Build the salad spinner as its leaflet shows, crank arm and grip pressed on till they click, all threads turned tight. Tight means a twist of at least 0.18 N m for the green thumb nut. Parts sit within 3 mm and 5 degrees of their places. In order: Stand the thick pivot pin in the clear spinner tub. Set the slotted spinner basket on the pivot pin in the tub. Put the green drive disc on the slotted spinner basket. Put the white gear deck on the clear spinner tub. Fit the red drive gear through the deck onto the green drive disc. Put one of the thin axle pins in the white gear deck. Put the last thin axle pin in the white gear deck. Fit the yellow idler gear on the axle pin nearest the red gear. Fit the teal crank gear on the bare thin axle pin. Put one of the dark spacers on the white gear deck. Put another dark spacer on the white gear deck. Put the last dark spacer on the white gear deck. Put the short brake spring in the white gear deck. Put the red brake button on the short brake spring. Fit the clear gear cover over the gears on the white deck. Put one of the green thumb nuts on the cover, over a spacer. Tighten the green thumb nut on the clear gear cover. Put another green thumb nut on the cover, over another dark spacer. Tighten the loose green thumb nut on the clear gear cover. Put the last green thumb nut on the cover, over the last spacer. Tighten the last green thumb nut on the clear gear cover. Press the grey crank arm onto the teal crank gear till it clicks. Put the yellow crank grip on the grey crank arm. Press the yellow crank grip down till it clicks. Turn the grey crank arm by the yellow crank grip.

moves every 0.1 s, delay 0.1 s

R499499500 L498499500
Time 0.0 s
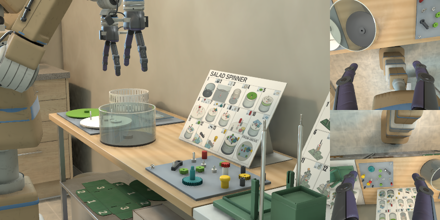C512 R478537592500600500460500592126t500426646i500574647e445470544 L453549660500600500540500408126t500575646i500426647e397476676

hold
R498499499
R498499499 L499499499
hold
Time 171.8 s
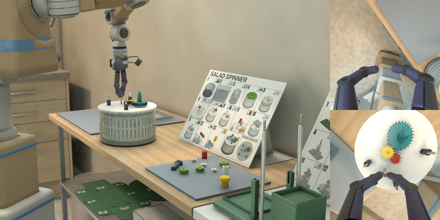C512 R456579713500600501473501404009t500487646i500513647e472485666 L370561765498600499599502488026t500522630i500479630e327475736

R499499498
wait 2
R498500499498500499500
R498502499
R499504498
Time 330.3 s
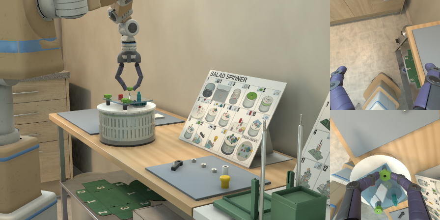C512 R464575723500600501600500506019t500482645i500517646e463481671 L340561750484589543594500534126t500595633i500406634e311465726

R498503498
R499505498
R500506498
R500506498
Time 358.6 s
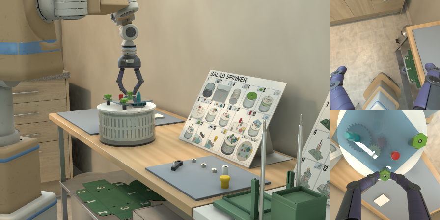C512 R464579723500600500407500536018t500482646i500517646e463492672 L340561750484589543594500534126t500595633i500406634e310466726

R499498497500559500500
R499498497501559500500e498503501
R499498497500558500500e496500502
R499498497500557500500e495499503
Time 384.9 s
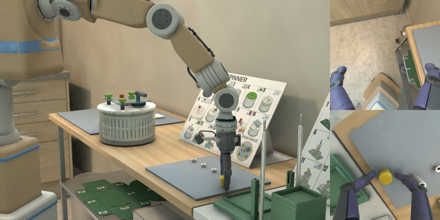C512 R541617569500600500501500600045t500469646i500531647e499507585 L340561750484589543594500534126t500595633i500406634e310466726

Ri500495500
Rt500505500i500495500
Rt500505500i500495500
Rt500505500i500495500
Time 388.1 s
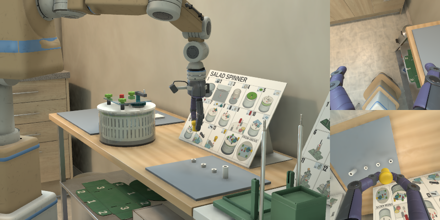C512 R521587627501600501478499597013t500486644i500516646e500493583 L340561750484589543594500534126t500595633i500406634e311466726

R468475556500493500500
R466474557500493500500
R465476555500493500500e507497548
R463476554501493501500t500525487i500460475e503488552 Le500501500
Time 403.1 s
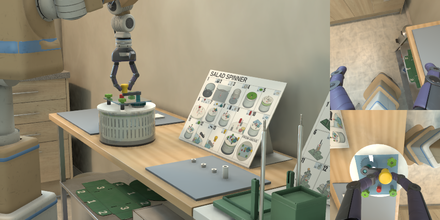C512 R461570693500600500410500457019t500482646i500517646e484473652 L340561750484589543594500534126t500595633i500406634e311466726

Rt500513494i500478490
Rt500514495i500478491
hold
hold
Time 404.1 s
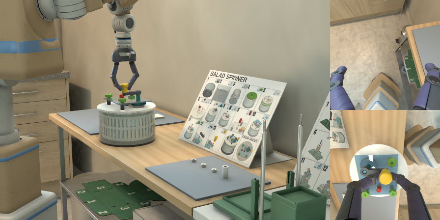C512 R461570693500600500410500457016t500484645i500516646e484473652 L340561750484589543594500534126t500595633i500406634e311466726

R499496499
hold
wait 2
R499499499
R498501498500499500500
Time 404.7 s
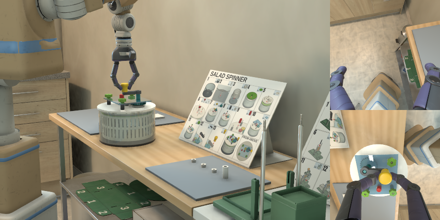C512 R461569693500600500410500457016t500483645i500516646e484473651 L340561750484589543594500534126t500595633i500406634e311466726

R499501496500495500500
R501500495500490499500
R504498493501485499500
R505498491500480500500e502495495
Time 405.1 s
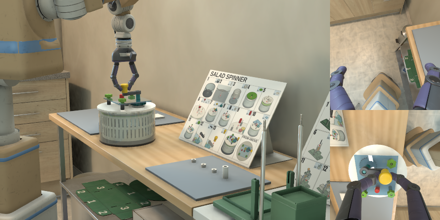C512 R462570692500600500414500448015t500484645i500516646e485473650 L340561750484589543594500534126t500595633i500406634e311466726

R507499490500475500500e505499493
R508499490500472500500e508504492
R511499490500470500500
R512499492500469500500
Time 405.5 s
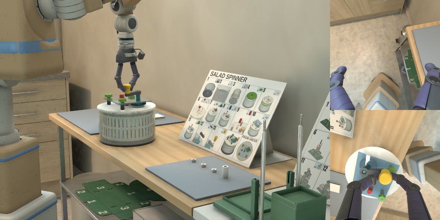C512 R465570688499600500439499421015t500484645i500516646e488473646 L340561750484589543594500534126t500595633i500406634e311466726

R512498493501469499500e507504491
R513498494501469499500
R513499496500468499500
R513498498500468500500e504503495
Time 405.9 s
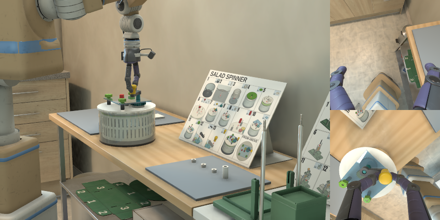C512 R471570686500600500480500402015t500484645i500516646e491473643 L340561750484589543594500534126t500595633i500406634e311466726

R513498500501469500500e504506496
R513498501501471500500
R512498502501472499500
R510498503500475499500
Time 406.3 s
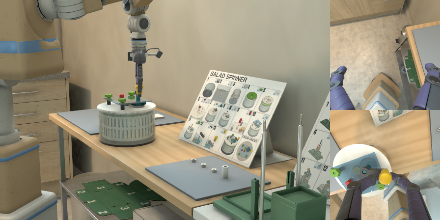C512 R477570686499600500524500403015t500484645i500516646e492474640 L340561750484589543594500534126t500595633i500406634e311466726

R507498503500480500500e500507503
R504498502501485500500
R502499500501491500500
hold
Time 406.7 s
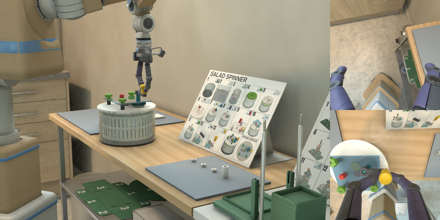C512 R480570687500600500549500413015t500484645i500516646e493476640 L340561750484589543594500534126t500595633i500406634e311466726

hold
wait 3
R498498500
hold
R497498499
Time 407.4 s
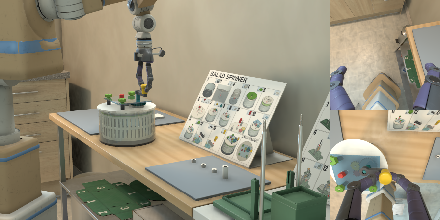C512 R480570687500600500550500413015t500484645i500516646e493476640 L340561750484589543594500534126t500595633i500406634e311466726

hold
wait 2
R499499500t500509496i500483493
Rt500503499i500494498
Rt500499500i500501500
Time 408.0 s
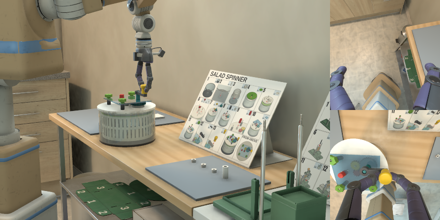C512 R480570687500600500549500413016t500484645i500516646e493476640 L340561750484589543594500534126t500595633i500406634e311466726

Rt500497500i500503500
Rt500495500i500505500
Rt500489500i500511500
hold
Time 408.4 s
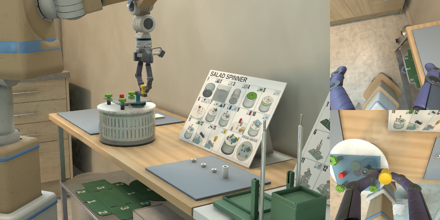C512 R480570688500600500550500413024t500479645i500520646e493476640 L340561750484589543594500534126t500595633i500406634e311466726

Rt500494500i500507500
Ri500502500
hold
R498497499
R498489499
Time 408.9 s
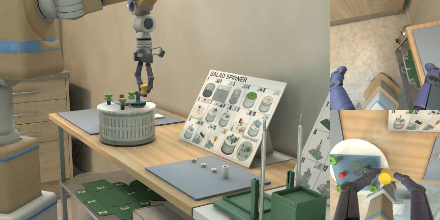C512 R480570687500600500549500413040t500471646i500528647e493476640 L340561750484589543594500534126t500595633i500406634e311466726

R499477499
R499463499
R498455498
R498458498
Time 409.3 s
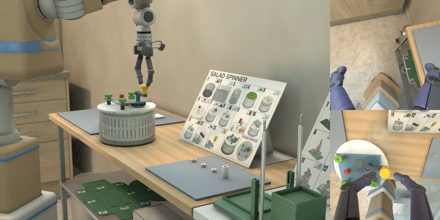C512 R480559687500600501549501413040t500471646i500528647e492469637 L340561750484589543594500534126t500595633i500406634e311466726

R499468499e492480500
R499483500e492486503
hold
hold
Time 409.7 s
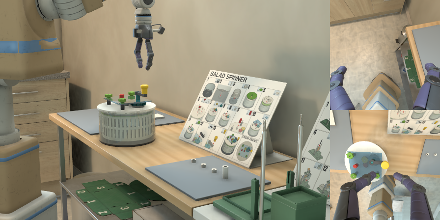C512 R480549687500600500550501413040t500471646i500528647e490463636 L340561750484589543594500534126t500595633i500406634e311466726

hold
hold
hold
hold
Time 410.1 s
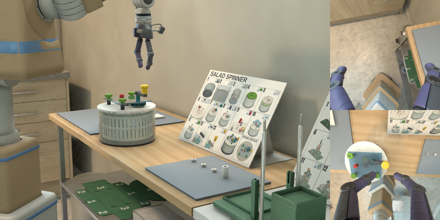C512 R480549687500600500549500413040t500471646i500528647e490463636 L340561750484589543594500534126t500595633i500406634e311466726

hold
hold
hold
hold
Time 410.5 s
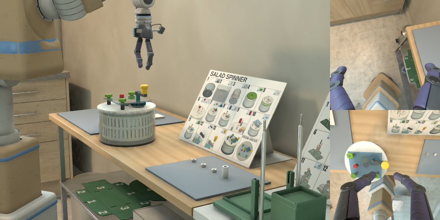C512 R480549687500600500549500413040t500471646i500528647e490463636 L340561750484589543594500534126t500595633i500406634e311466726

done
